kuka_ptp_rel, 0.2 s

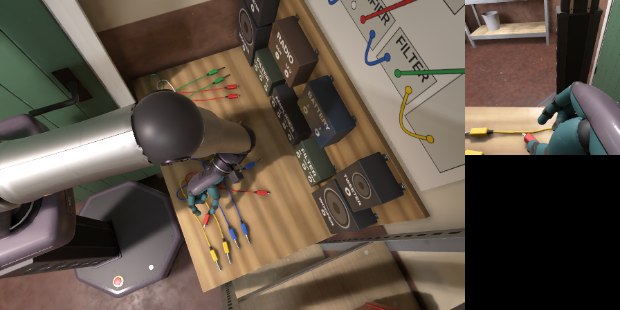R joints 10 76 13 80 146 -79 51, 402 -122 60, -16 -62 -77, -97 25 0, 13, tips 15 27 125, 15 67 125, 6 44 74, -10 41 66, -21 40 59. Torso joints 840. Base. Camera 404 -233 892, 15 27 -95, 92 -38 4

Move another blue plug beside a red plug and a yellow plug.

GRIP(12.6)
